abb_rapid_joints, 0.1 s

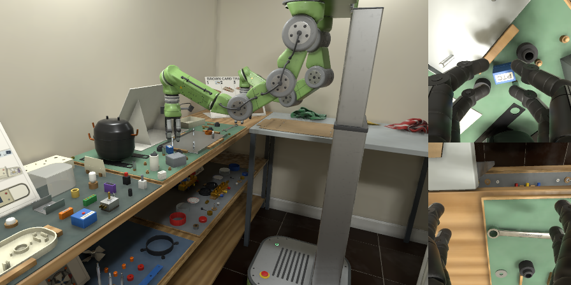R joints 20 -16 55 74 118 150 9, 442 -326 882, 0 0 -100, 0 100 0, 126, tips 18 -74 147, 18 74 147, -18 74 147, -18 -74 147. L joints 6 16 27 72 114 154 57, 558 251 899, 0 0 -100, -64 77 0, 25, tips 18 20 147, 18 -20 147, -18 -20 147, -18 20 146. Torso joints 729. Base. Camera -93 1272 1248, 39 -87 -29, -91 -42 2
T_ROB_R: MoveAbsJ [19.7,-15.9,55.1,74.3,118.4,149.9,8.6], vmax, fine, tool0;
T_ROB_R: g_MoveTo 126.1;
T_ROB_R: Set_thumb [18.4,-73.8,146.7];
T_ROB_R: Set_index [18.4,73.7,146.7];
T_ROB_R: Set_middle [-18.4,73.7,146.7];
T_ROB_R: Set_ring [-18.4,-73.6,146.7];
T_ROB_L: MoveAbsJ [6.5,16.2,26.7,72.2,114.3,154.4,57.4], vmax, fine, tool0;
T_ROB_L: g_MoveTo 24.6;
T_ROB_L: Set_thumb [18.4,20.5,146.6];
T_ROB_L: Set_index [18.4,-20.2,146.6];
T_ROB_L: Set_middle [-18.4,-20.4,146.5];
T_ROB_L: Set_ring [-18.4,20.5,146.5];
Set_torso [728.5];
Set_base [0.0,0.0,0.0];

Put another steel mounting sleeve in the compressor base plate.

T_ROB_L: MoveAbsJ [11.2,23.1,19.1,72.2,115.4,152.7,77.5], vmax, fine, tool0;
T_ROB_L: Set_index [18.4,-20.3,146.6];
T_ROB_L: Set_middle [-18.4,-19.9,146.9];
T_ROB_L: Set_ring [-18.4,20.6,146.4];
Set_base [0.0,-0.1,0.0];
